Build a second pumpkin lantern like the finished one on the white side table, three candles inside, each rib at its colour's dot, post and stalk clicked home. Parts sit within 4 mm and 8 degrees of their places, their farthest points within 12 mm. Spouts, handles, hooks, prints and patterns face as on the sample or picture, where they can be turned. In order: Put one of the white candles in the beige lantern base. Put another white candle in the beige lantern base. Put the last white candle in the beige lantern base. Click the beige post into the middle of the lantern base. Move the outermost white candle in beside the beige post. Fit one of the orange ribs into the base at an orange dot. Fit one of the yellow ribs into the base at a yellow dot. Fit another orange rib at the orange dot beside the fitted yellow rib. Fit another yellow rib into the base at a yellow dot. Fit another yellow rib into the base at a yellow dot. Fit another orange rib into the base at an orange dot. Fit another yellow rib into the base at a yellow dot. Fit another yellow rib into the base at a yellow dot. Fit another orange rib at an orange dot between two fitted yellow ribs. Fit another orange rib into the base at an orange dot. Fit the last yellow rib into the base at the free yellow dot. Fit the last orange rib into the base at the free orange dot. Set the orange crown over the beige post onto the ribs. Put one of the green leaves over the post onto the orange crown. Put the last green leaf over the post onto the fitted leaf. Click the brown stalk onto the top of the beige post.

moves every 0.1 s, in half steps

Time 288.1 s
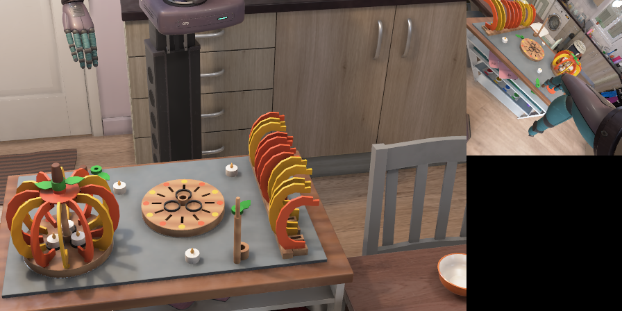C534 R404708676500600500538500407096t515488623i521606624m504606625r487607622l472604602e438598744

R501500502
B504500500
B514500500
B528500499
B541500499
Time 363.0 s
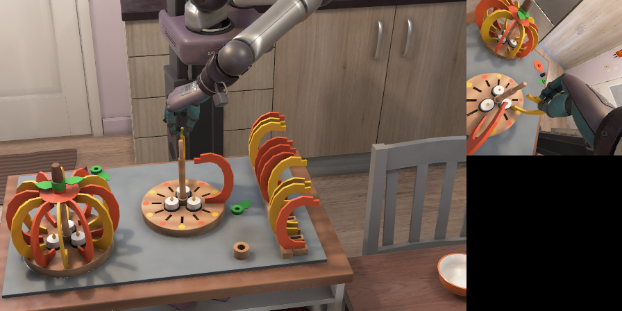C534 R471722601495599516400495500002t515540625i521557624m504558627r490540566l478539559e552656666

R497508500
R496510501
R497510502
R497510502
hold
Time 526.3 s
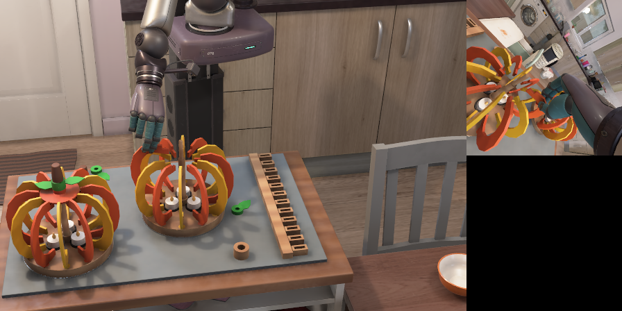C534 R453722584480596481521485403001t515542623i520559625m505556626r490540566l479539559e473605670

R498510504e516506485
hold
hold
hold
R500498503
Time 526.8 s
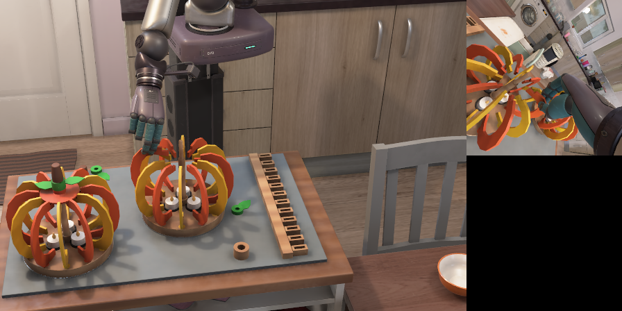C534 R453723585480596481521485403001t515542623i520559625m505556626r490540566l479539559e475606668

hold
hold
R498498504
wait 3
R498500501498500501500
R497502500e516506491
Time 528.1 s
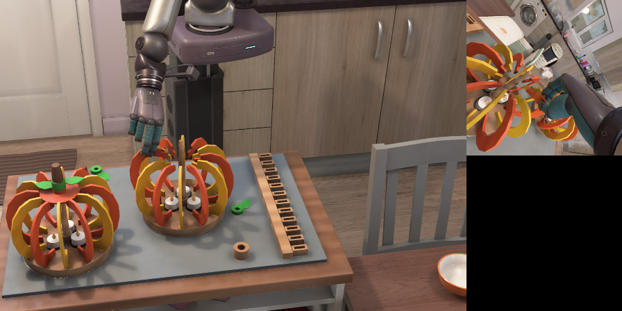C534 R452724584479596480521484403001t515542623i520559625m505556626r490540566l479539559e479607666

R500508503
R501504502
R500502503
hold
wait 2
R500504503
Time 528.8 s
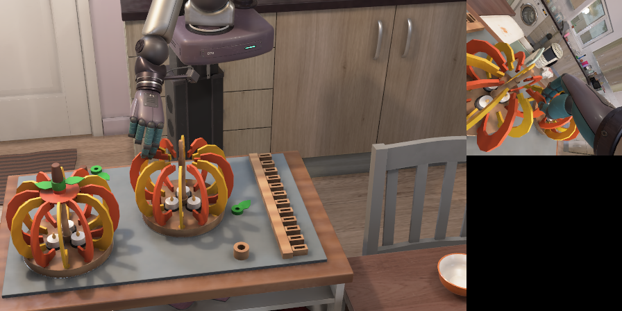C534 R452726584479596480521484403001t515542623i520559625m505556626r490540566l479539559e479608665

R500510503
R501516502e518514481
R501516502e523514480
R501510502
hold
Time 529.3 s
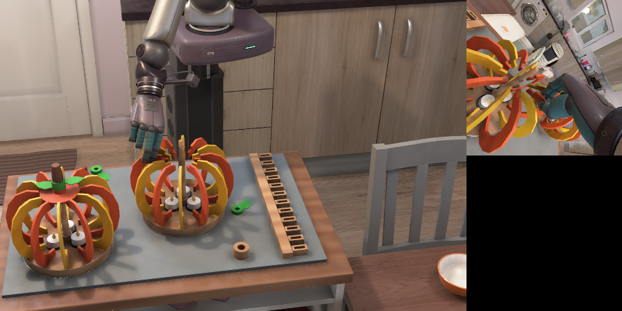C534 R452729584479596480521485403001t515542623i520559625m505556626r490540566l479539559e482610662

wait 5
R498500501
hold
hold
Rt498496499i499503500m500503500
Rt499497499
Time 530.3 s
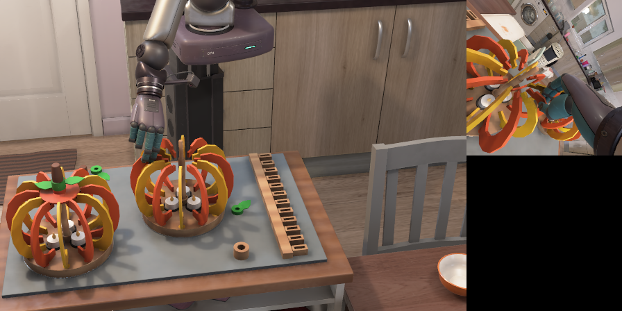C534 R452729584479596480521484403004t515540622i520560625m505558626r490540566l479539559e482610662

Rt499498498i499503500m501503500
Rt499495500i500503500m501503500
Rt498495501i501503500m500503500
Rt498497502i501503500m499503500
Rt499499502m499503500
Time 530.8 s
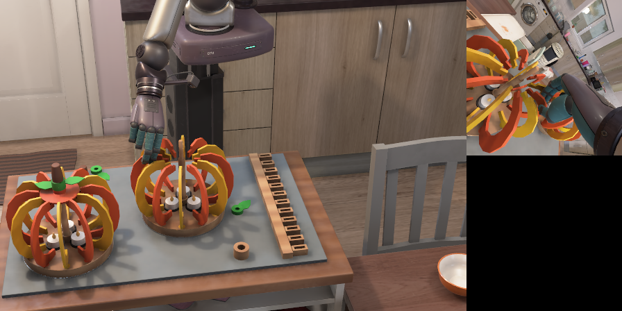C534 R452729584479596480521484403014t513535623i520565625m505562626r490540566l479539559e482611662

Rt499499501m499503499
Rm500503500
Ri501500500m500503499
hold
Rm500501500
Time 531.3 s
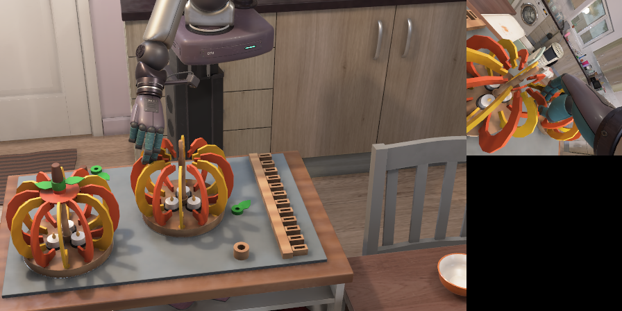C534 R452729584479596480521484403017t512534624i521565625m504566625r490540566l479539559e482611662

hold
hold
R500494503
R500488503
R500480503
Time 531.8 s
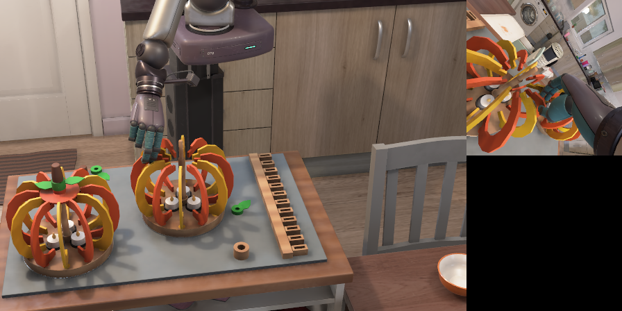C534 R452728584479596480521484403017t512534624i521565625m504566626r490540566l479539559e482610662

R501474502
R501468502
R500464500
R498462501
R497462502
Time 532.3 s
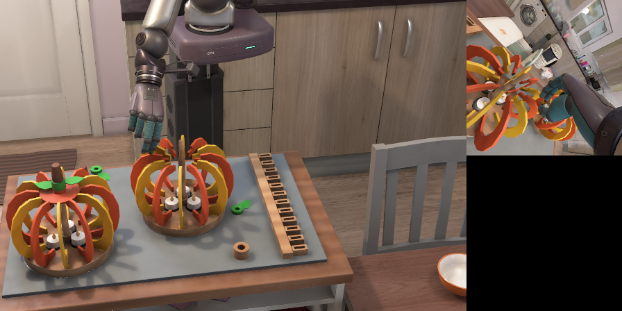C534 R452721584479596480521484403017t512534624i521565625m504566626r490540566l479539559e481606668

R500472503
hold
hold
hold
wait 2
Rt500495502i499506502m500496497
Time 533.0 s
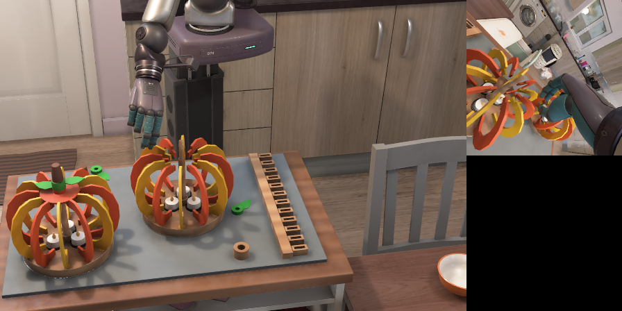C534 R452718584479596480521484403017t512534624i521565625m504566626r490540566l479539559e480604670

Rt501481503i498516502m500484486
Rt502468502i496530501m501477467
Rt503464499i495531498m502482456
Rt503474497m502493468
Rt501483497i497512497m501499485
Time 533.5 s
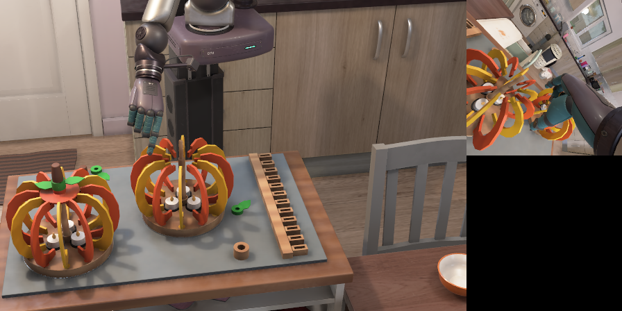C534 R452718584479596480521484403063t515494625i516601625m506543579r490540566l479539559e480604670

Rm500500495
Ri500503499m500501496
hold
hold
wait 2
R479514508502500496500t500514501i499491501
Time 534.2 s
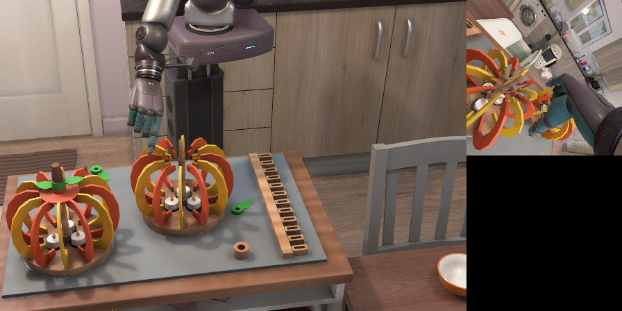C534 R452718584479596480521484403071t515488623i515605624m506544575r490540566l479539559e480604670

R458530517504498492500t500516500i499488501
R431548525506498488500t500514498i500488501
R416560528508498484500t500510493i500493499e426536465
R406566531510500480500t501511486i500492490
R403570534510500480500t501510485i500490485
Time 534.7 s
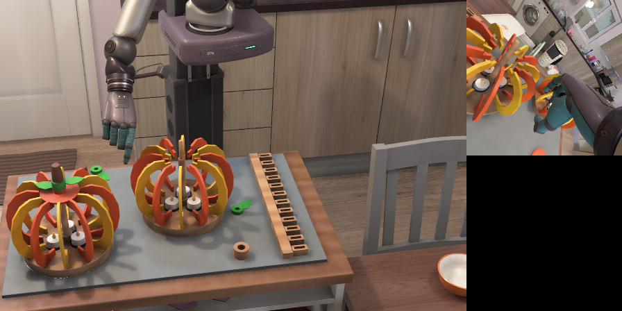C534 R436731590490599486520488403037t516512614i515585621m506544575r490540566l479539559e468611664

R404570535510498480500t501510489i501490483
R404572535511498482500t500505495i501491490
R402570536511498482500i501496496
R402570536511500482500t500502499i500497499
R404570535510498480500m500500499
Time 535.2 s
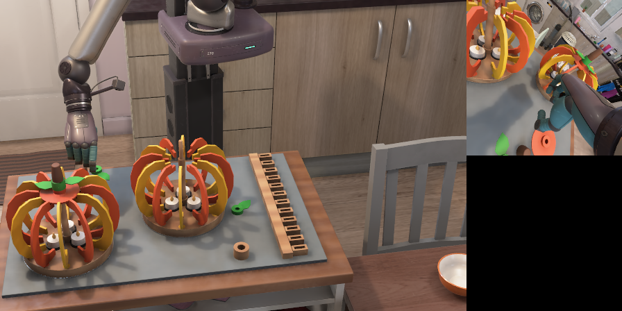C534 R415747597506600494520493402025t516519606i516575608m506544575r490540566l479539559e450626656

R404570535508498481500t500504499i500497499m500500497r500500497l500500498
R405570534510498483500t500499500i500499500m500500499r499500500l500499500
R411566532510500483500t500502500i500496499m500500498r500500499l500500499
R428554527508500487500t500499500i500499500m500500501r500500502l500500501
R447540523504500489500t500502500i500497500m500500499r500501499l501501499
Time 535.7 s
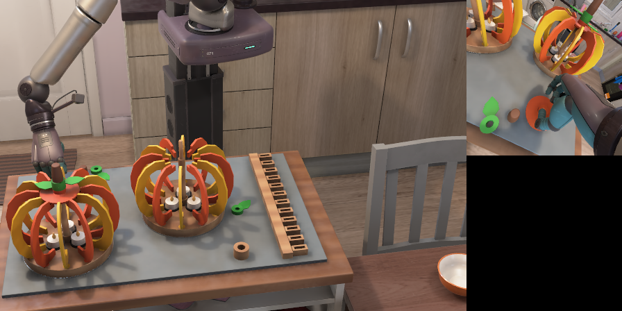C534 R395762604519598502521498402022t516521606i517572607m506544573r490540565l478539559e432647654

R470522513t501499501i500502501m500500502r500500501l501500501
hold
R497500502500500500500
Rt500499500
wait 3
R503496500
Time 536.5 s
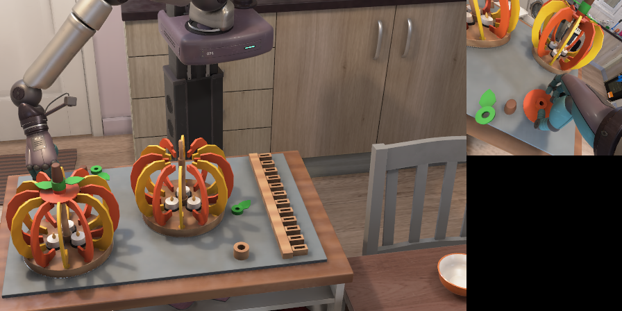C534 R392764605521598503521498402024t517520607i517573608m506544574r490540566l479539559e429652654

hold
hold
hold
R501506502
R501516502e501518492
R502522503e500520493
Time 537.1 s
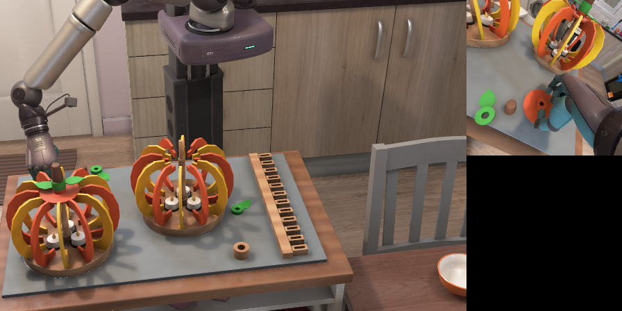C534 R393765605521598502521498402024t517520607i517573608m506544574r490540566l479539559e429653654

R504522502
R501516502
R501512502
hold
hold
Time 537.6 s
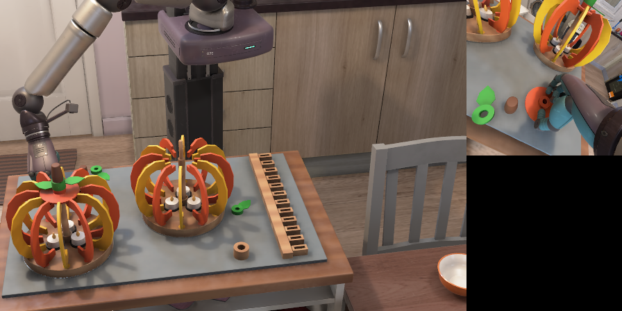C534 R393769605521598503521498402024t517520607i517573608m506544574r490540566l479539559e429656653

hold
Rt500505500i500495500
hold
Ri500495500
Rt501503500i501495500
Ri501495500
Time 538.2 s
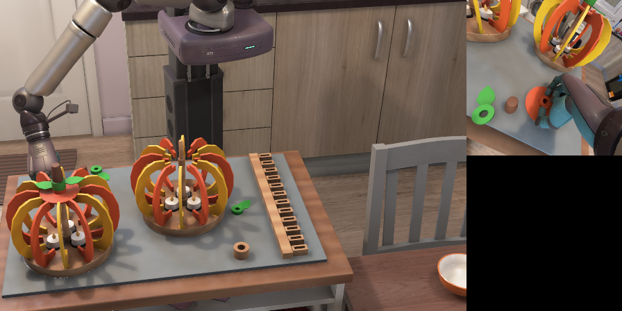C534 R393769605521598502521498402016t517525607i517568608m506544574r490540566l479539559e429656653

Ri500495500
Rt499498499i500499499
Rt499501499i500498499m500500499r500500499l500500499
R501494502t500503498i501497498m500500497r500500497l500500497
R501472502t501505499
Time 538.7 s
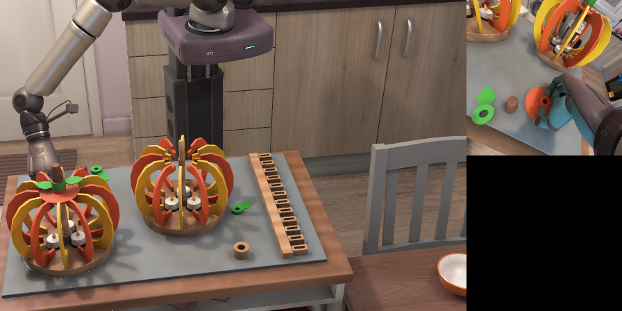C534 R393769605521598502521498402014t517526606i518565608m506544573r490540565l479539558e429656653

R506442501i501496499m500500497r500500497
R522412499t500503499m500500497r500500497l501501498
R541396491i500495499m500500497l501501498
R566394485500498500500m500500497r500500497l500501498e564408502
R582400478e573412500
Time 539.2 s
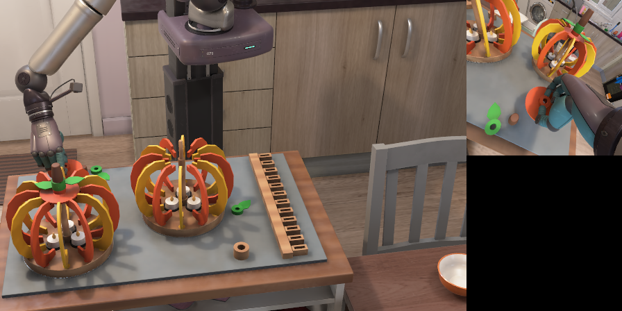C534 R399751603520598502521498402012t518527606i517565608m506544568r490540561l479540555e436640654

R595410476500496500500m500500497r500501498l500500498
R599416475
R603422474502496499500
R606426475502496499500m500501498r500501499l500501499
R609432472500496500500
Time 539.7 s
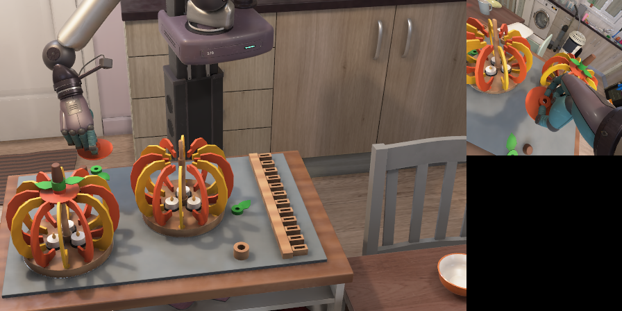C534 R421732597520598503523498403012t518528606i517565608m506544565r490541558l479540553e454622657

R612436473500496500500
R614438472500496500500e575452523
R614442472499496498500e572458523
R617446472499496498500
R618452471500496500500
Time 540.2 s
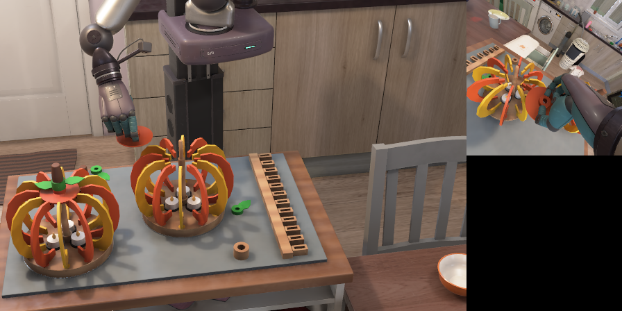C534 R447719590520598503526498403013t518528606i517565608m506545564r490541558l478541552e470611662

R618462471500496500500
R614474472500496500500
R593496477
R566512485499498498500
R534516492
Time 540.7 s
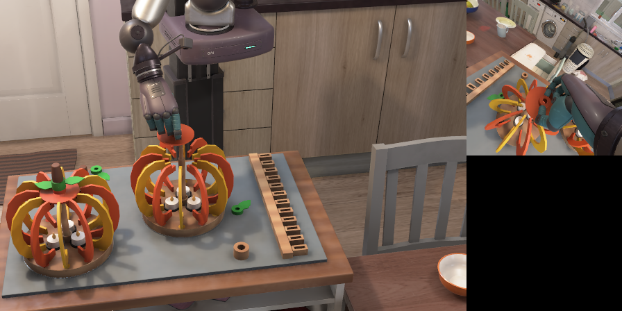C534 R470715584520598504529498404013t518528606i517565608m506545564r490541558l478541552e480608665

hold
hold
R500498503
hold
Rt498502499i501494497r499501499
hold
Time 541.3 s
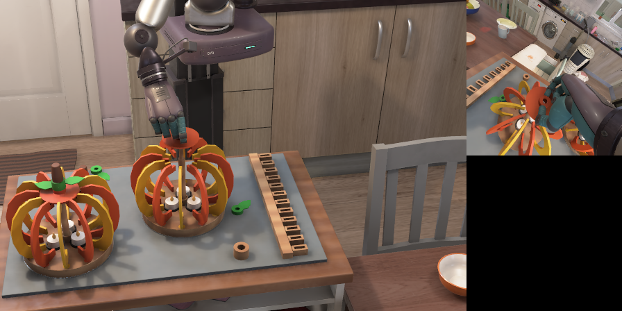C534 R472716584521598504529498404013t518528607i517565608m506545564r490542558l478541552e480608665

hold
R498500504
Rt500500499i501495497m500499501r500500501
Ri501496498m500499502l501499501
Rm500499503r500499502l501499502
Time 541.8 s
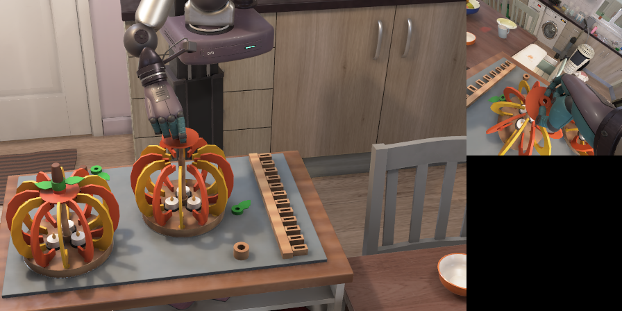C534 R471716584521598504529498404013t517527607i518564608m506544565r490542558l478541552e480608665

hold
Rm500500502r500500502
hold
R500502503
R501506504
R501510504
